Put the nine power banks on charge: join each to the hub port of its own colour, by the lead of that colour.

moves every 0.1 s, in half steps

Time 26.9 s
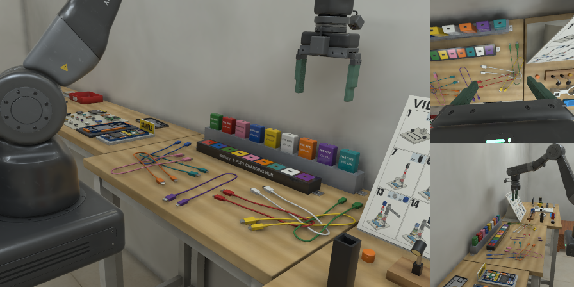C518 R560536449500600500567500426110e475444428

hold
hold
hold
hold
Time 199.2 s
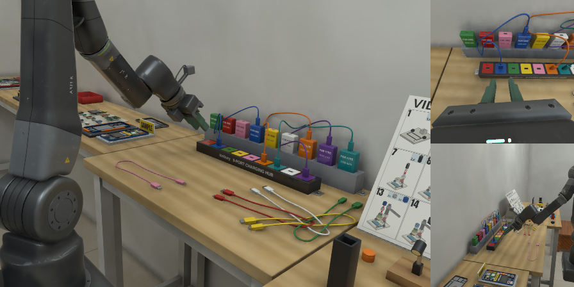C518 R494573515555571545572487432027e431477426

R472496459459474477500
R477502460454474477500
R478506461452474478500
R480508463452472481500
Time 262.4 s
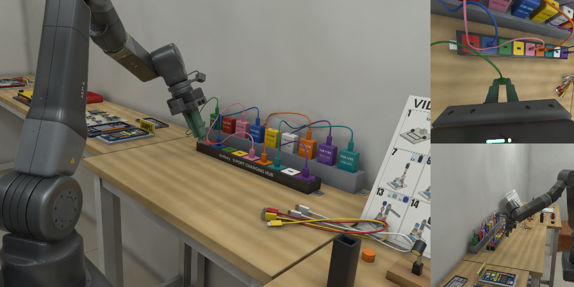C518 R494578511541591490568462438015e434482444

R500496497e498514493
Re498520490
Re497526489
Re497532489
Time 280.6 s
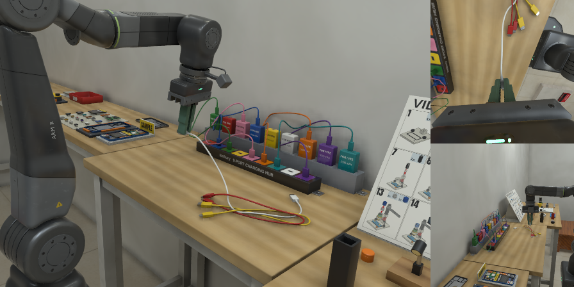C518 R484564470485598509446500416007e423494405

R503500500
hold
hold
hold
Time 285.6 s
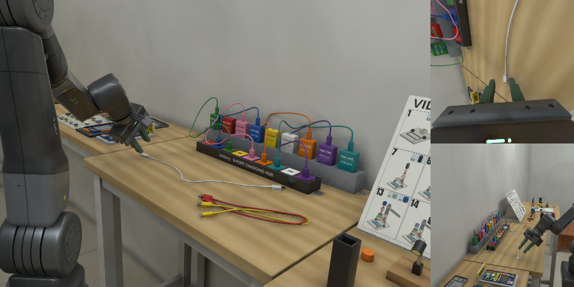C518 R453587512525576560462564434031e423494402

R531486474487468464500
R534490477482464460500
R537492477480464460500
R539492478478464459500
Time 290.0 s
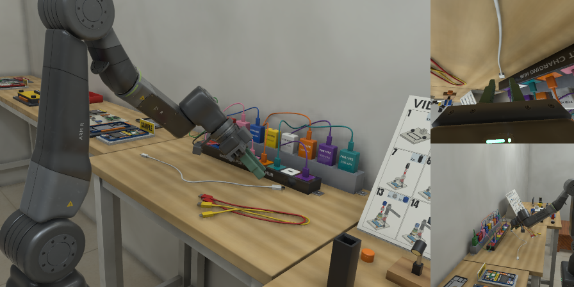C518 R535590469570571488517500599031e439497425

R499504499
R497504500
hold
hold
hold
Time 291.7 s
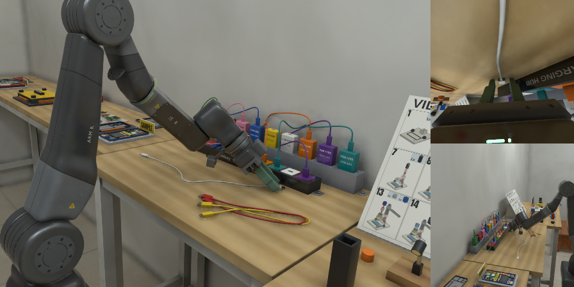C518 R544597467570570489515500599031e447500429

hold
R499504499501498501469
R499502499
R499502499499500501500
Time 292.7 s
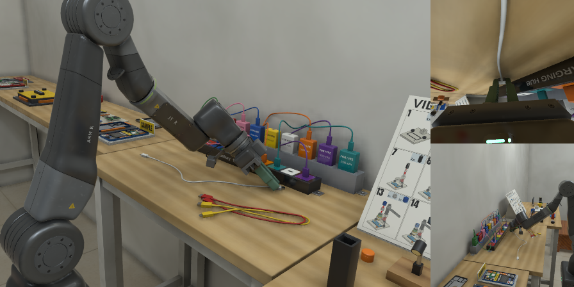C518 R544597467570571489515500599015e447500429

R500488500
R500474500
R499466499503502500500
R500460500513506498500
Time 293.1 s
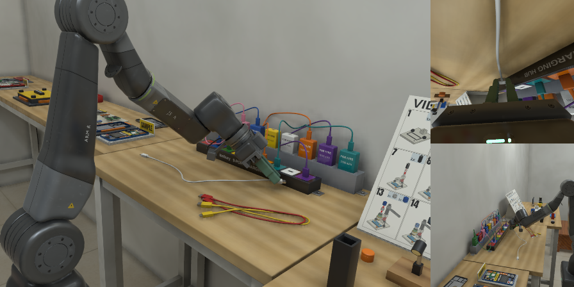C518 R544592467570571490516498599015e445499427

R503460503521512498500
R503466503533522500500
R503474506543530503500
R503480506548532506500
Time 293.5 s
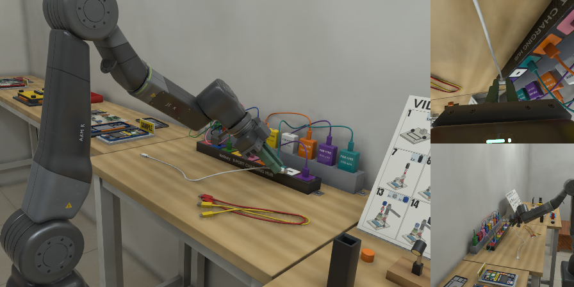C518 R545585469568573497533473590015e442497424

R503482506547534508500
R503486506547534508500
R505486507547534510500
R506488505547534510500
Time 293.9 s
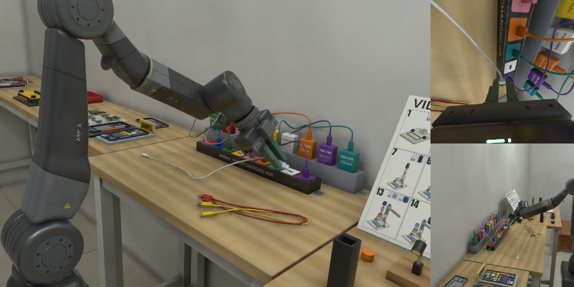C518 R546582470563577508556448564015e440497421

R506488505546536512500
R503490506546536512500
R505490507547534513500
R505492507546534515500
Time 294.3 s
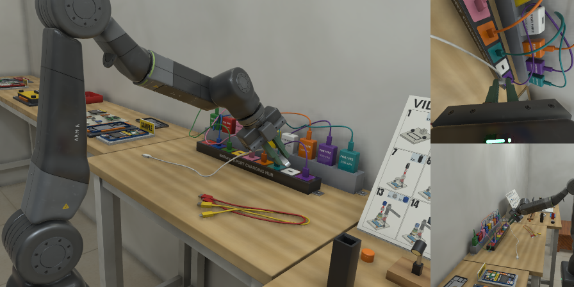C518 R547580471559578519574438526015e440496419

R505492507545536516500
R505492507545536516500
R507492507545534516500
R506494508545534516500
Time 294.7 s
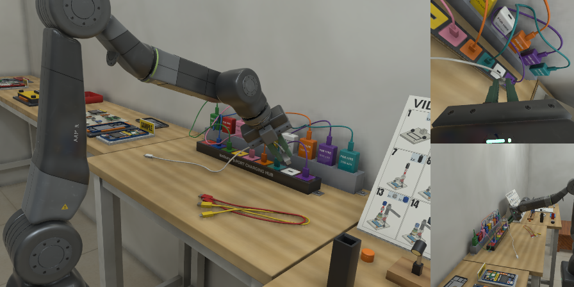C518 R549579473556577530583446485015e440496418

R505496507543536518500
R507496507544536520500
R509496508544534520500
R509498508544534520500
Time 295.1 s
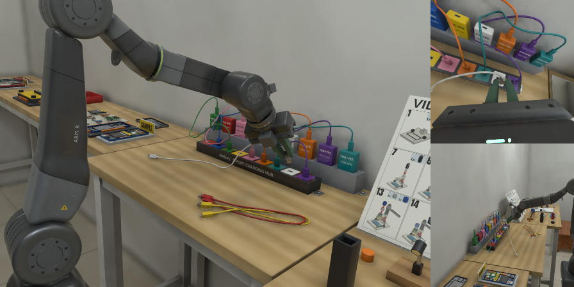C518 R551578475554574540580469448015e441496418

R506500508542534522500
R508502510538530521500
R509506508531524517500
R509514508518516513500
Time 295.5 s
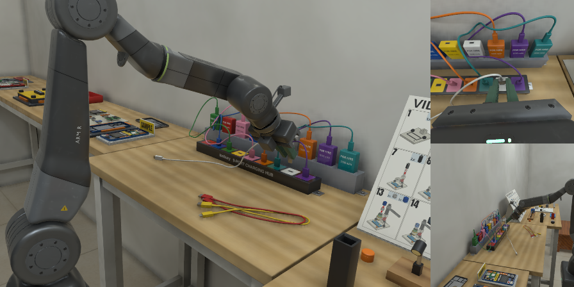C518 R553579477553570547569496428015e443497418

R509520508509508508500
R506516505504504504500
R501508501
R497502500
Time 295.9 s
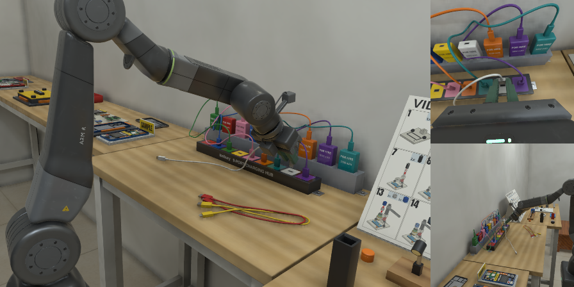C518 R554582478552570548567501426015e446498420

R497502500
R499502499
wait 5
R497498500
hold
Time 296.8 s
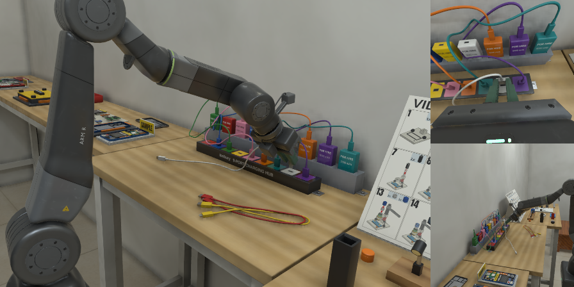C518 R554583478552571548567500426015e446498420

hold
hold
R499504499
R499510499
R499512499
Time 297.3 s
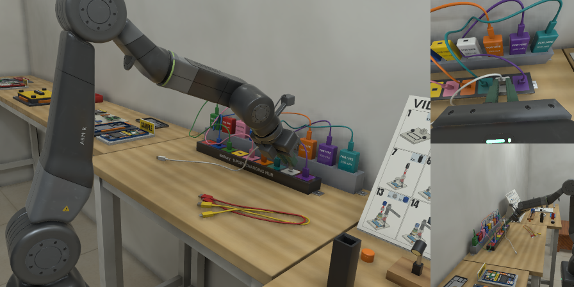C518 R554584478552571548567500426015e447498420

R497512500
R497512500
R499512499
R499512499499500501500
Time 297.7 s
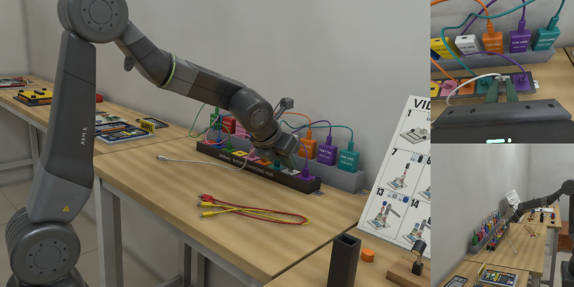C518 R554586478553570548567500426015e448498421

R500516500
R500520500
R499522499
R500528500
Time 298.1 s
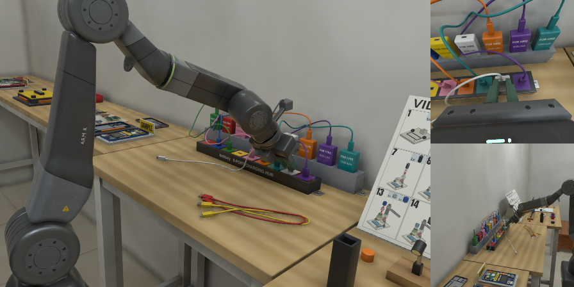C518 R554587478554569549567500426015e448498421

R500530500
R500530500
R497528500
hold
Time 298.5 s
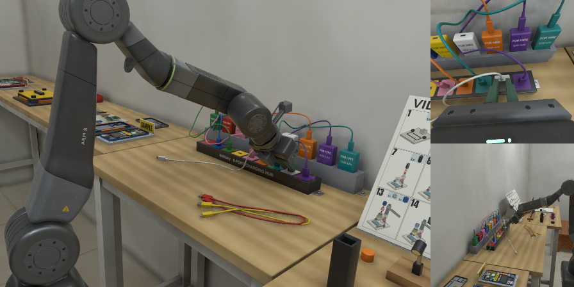C518 R554588478554568549567500426015e448498421

hold
R497516500
R497504500
R497502500
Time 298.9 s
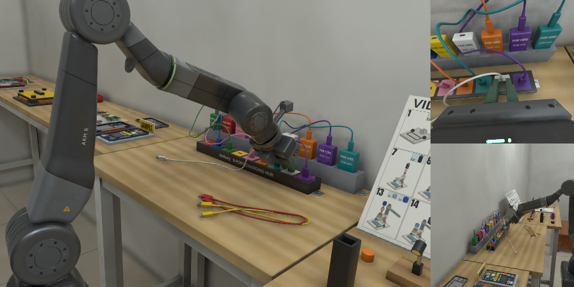C518 R554588478553570548567500426015e448498421

hold
hold
R497502500499500501511
hold
hold
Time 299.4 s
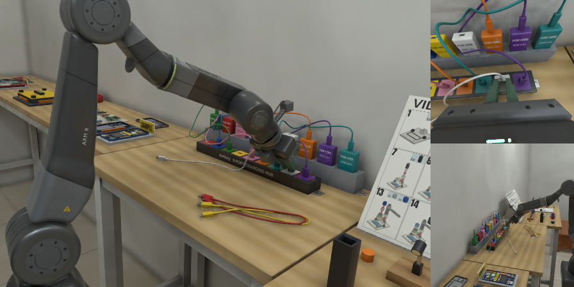C518 R554588478553570547567500426015e448498421

hold
hold
hold
hold
hold
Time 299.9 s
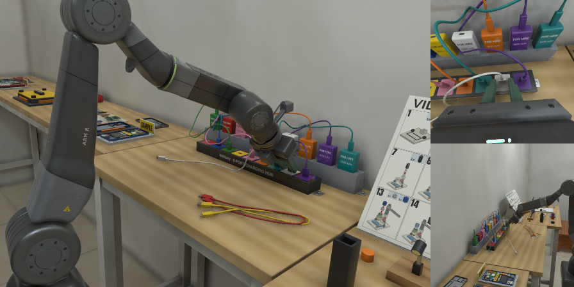C518 R554588478552571547567500426026e448498421

R497494497
R491488492
R482476484
R475466477
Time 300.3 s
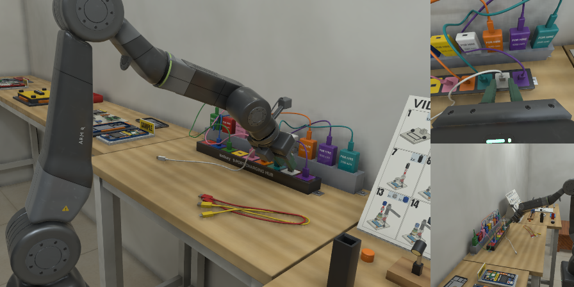C518 R551585476552571547567500426026e446497420

R467456471
R461450465
R453452474505502507500
R443464492512506516500
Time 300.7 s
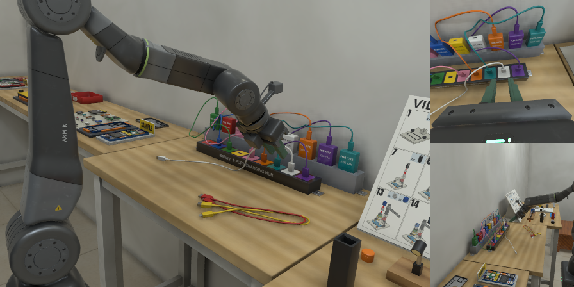C518 R542575470551571549566504425026e435495412

R437478513517512529500
R434490529519516539500
R434500537519518547500
R434506540517520553500
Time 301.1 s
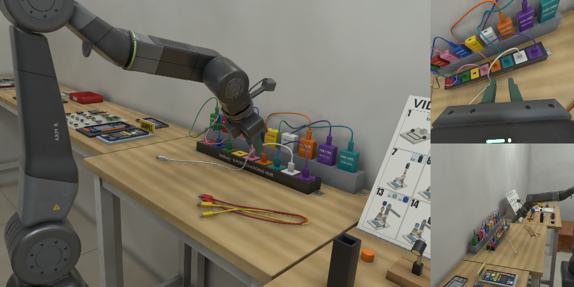C518 R528573476534577554550533420026e429494409

R434508540513518555500
R434508543510518552500
R433510545506518554500
R433510545504516555500
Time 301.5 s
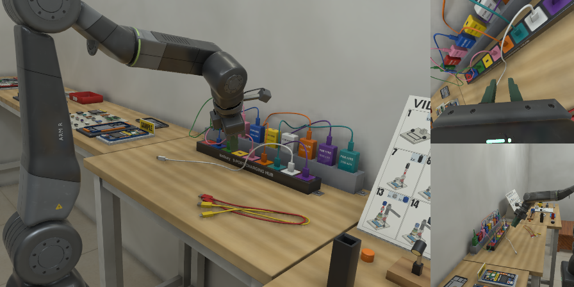C518 R514575485510583555521552418026e430494411

R436512544499514555500
R436512544496514555500
R434514543491514554500
R433514542487512553500
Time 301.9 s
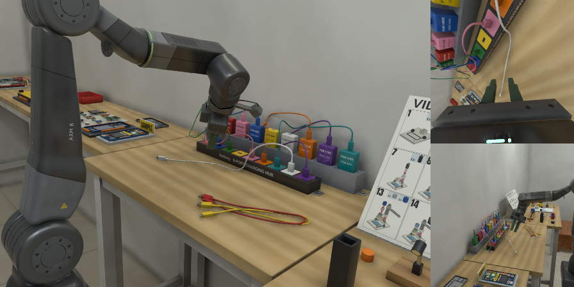C518 R500578495482584552490551414026e436495417

R434514543483512555500
R436516542479510553500
R437518540476508551500
R437518537473506548500
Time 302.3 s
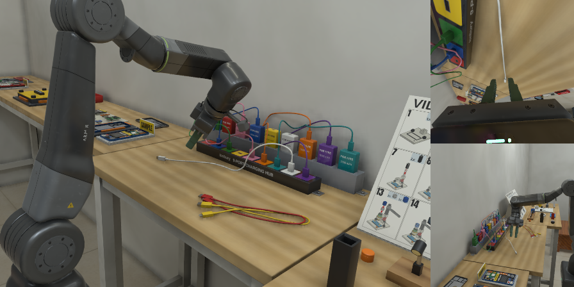C518 R486582504453579540468527409026e444498426

R442520534472504542500
R449522530475504537500
R457524523480500528500
R470524516487496515500
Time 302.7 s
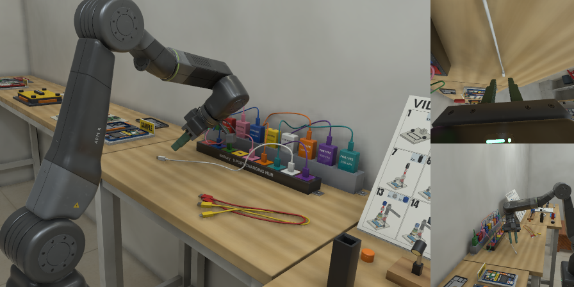C518 R476587510435571527463502407026e450503437

R479522508493496507500
R490514502
R499506499
R500504497
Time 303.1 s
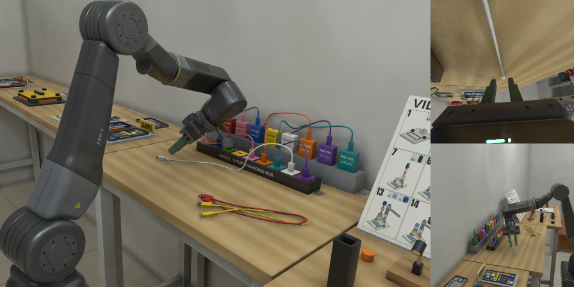C518 R474590511433570525465500407026e452504440

hold
hold
hold
R486500501512500495483
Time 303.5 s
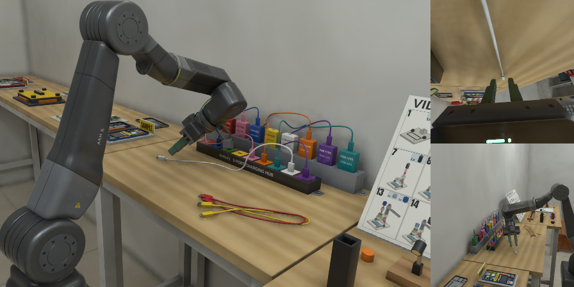C518 R474590511434570526465501407026e452504440

R472500501525500490500
R467498500529500489500
R472500501529500489500
R479504502529500489500
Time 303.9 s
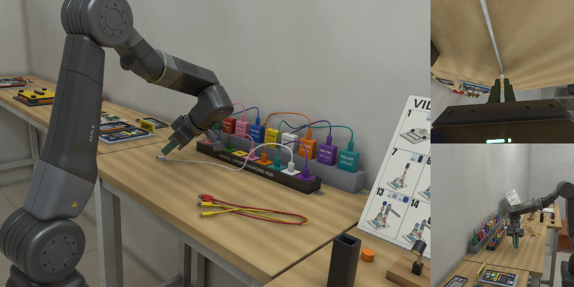C518 R467591512439568541466524409007e446500434

R485504502526500489500
R492510500517500493500
R497514500
R501514499
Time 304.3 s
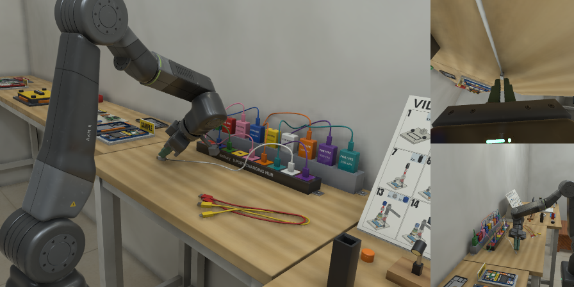C518 R466593512442566548467534412007e444499431

R500510497
R499506499
hold
R500502503
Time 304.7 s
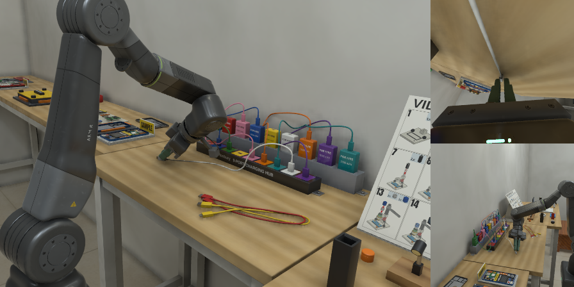C518 R466594512442566548467534412007e445500432

hold
R500502506
R500502506
R500502506
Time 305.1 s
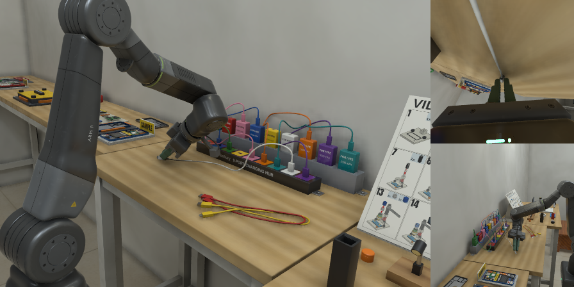C518 R467594513442566548467534412007e445500433

R499502504
R499500504
R499500504
R500500506
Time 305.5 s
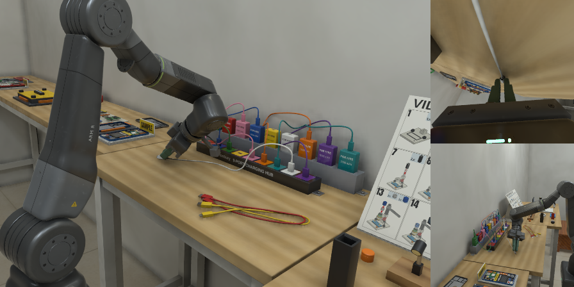C518 R467595514442566548467534412007e445500433

R502500504497500500500
R500500503488500505500
R500500500475500510500
R500502500468500512500
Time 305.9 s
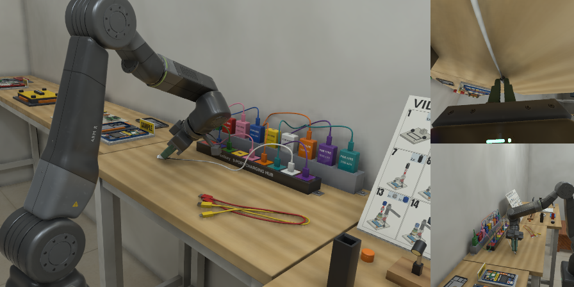C518 R467595515439569539466521409007e447501436

R500502500468500512500
R499502499472500510500
R499504499476500508500
hold
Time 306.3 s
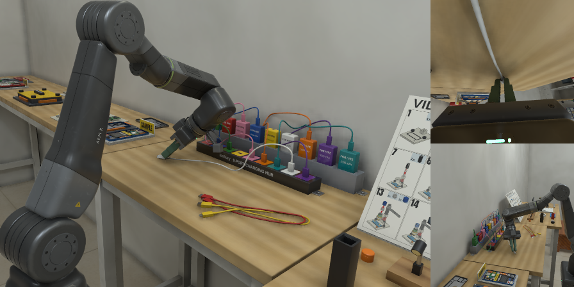C518 R468595515434571526465501407008e450504442

R497502497496500502500
R496500496499500501497
R497500497
hold
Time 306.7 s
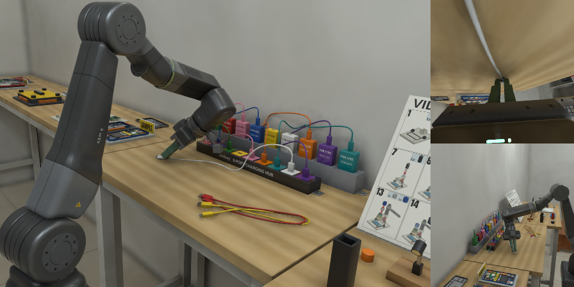C518 R467595515434571525465500407005e450505443

hold
R499500499501500499504
hold
hold
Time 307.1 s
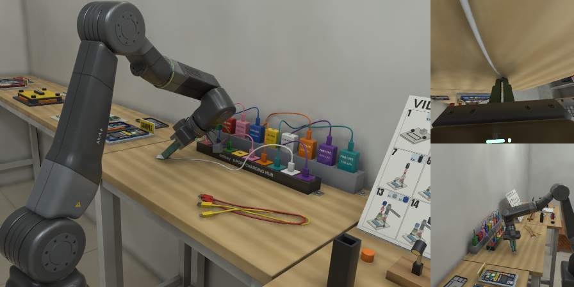C518 R467595515434571525465500407005e450504443

R499500499500500500510
hold
hold
hold
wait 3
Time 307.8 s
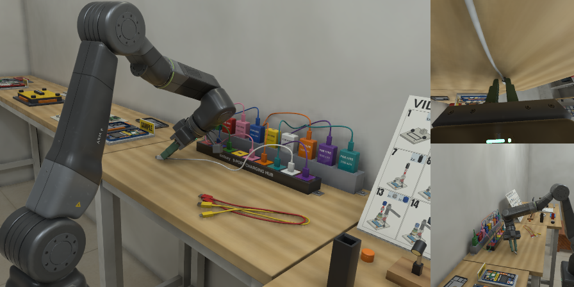C518 R467595515434571525465500407014e450505443

hold
hold
R498500496
hold
R498498496
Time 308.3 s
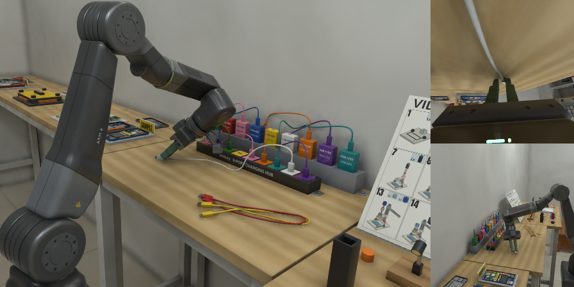C518 R467595515434571525464500407014e450504443

R498498496
hold
R498502496
R497504497
